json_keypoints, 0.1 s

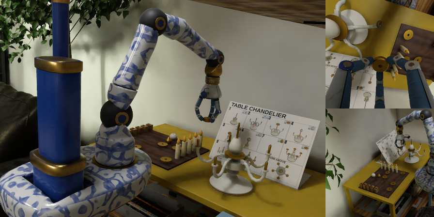R 468 -121 236, 0 0 -100, 28 96 0, 34, tips 0 -25 146, 23 13 146, -21 12 146. Base. Camera -631 -772 582, 75 62 -25, 65 -76 7
{"arm": {"points": [467.2, -121.3, 355.9, 459.8, -147.3, 235.8, 475.3, -95.1, 235.9], "thumb": [0.0, -24.7, 145.8], "index": [23.0, 13.2, 145.9], "middle": [-21.2, 12.2, 145.9]}, "base": [0.0, 0.0, 0.000]}

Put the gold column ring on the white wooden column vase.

{"arm": {"points": [464.4, -170.4, 373.7, 459.2, -189.7, 253.7, 468.2, -150.9, 253.6], "thumb": [0.0, -15.6, 142.3], "index": [10.7, 6.0, 140.4], "middle": [-8.7, 5.6, 140.4]}, "base": [-0.1, 0.2, 0.000]}
